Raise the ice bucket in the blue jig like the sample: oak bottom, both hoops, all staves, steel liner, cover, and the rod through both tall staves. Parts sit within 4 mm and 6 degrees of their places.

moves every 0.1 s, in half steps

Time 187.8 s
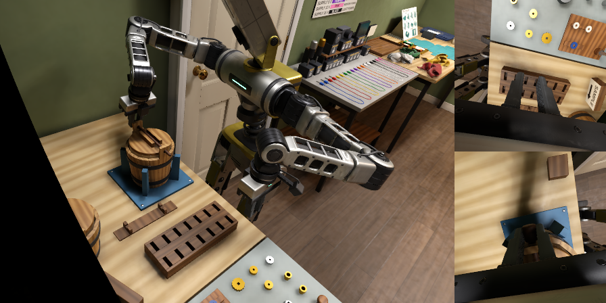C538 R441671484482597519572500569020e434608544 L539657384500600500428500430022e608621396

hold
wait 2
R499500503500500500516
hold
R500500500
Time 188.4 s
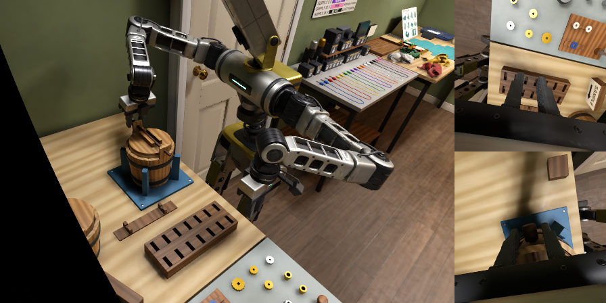C538 R441671485482597519572500569036e434609544 L539657384500600500428500430022e608621396

hold
R502496499
R503476497
R503454497
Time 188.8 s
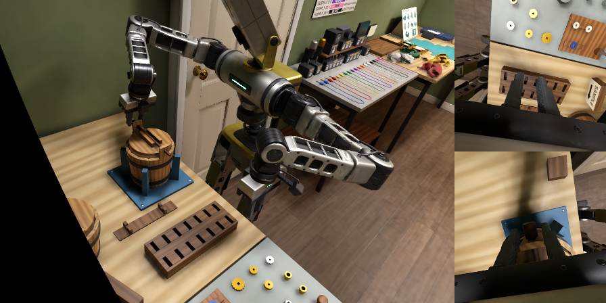C538 R441667484482597518572500569036e434608544 L539657384500600500428500430022e608621396

R487442513
R469438532
R458442544
R459450546
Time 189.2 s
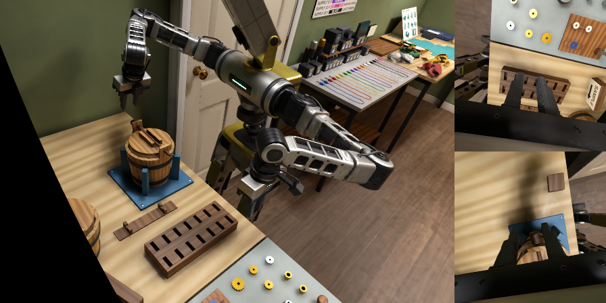C538 R436656490482597518572500569036e435603551 L539657384500600500428500430022e608621396

R464460538e509480539
R474470528e512474528
R486484515e507484514
Re503494503
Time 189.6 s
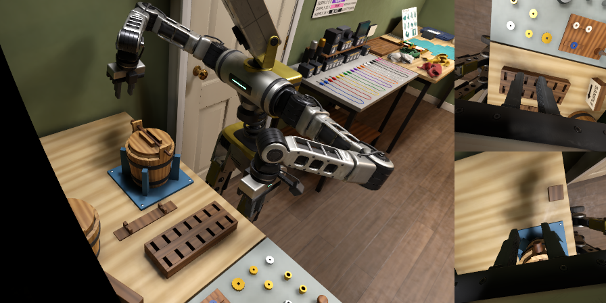C538 R430649496482597518572500569036e436600558 L539657384500600500428500430022e608621396

hold
R499500498
hold
hold
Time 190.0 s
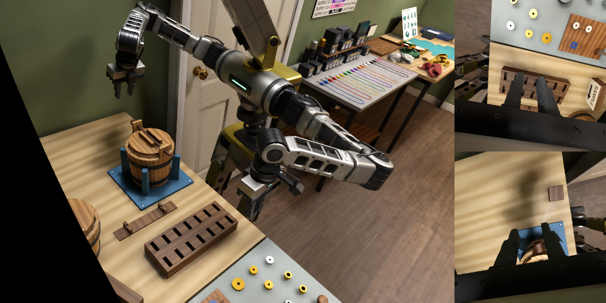C538 R430649496482597519572500569036e437599557 L539657384500600500428500430022e608621396

hold
hold
hold
hold
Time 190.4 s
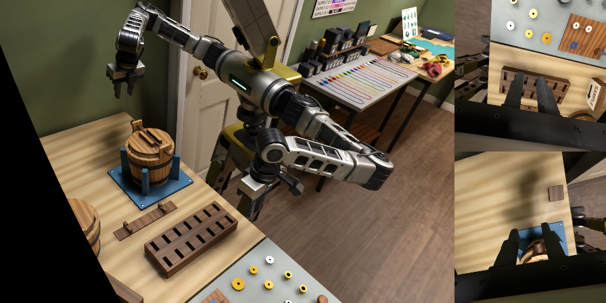C538 R430649496482597519572500569036e437600557 L539657384500600500428500430022e608621396

done
